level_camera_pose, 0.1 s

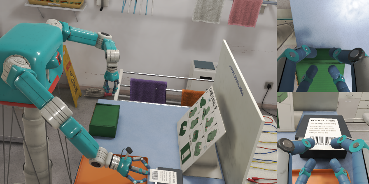R 120 1006 1089, 96 26 -8, -24 67 -70, 38, tips 0 -26 123, 25 0 123, 0 26 123, -26 0 123. L -73 950 1688, 0 100 2, 74 -1 67, 30, tips 0 22 123, 22 0 123, 0 -21 123, -21 0 123. Base. Camera 1087, 4 49 87, 100 -9 0
R530751522596526492476567430038t500500500i500500500m500500500r500500500 L482738672500600502574499567030t500500500i500500500m500500500r500500500 B500500500

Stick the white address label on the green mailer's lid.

R534752522596526492476567430031t500504500i496500500m500496500r504500500 Lt500500499m500499500
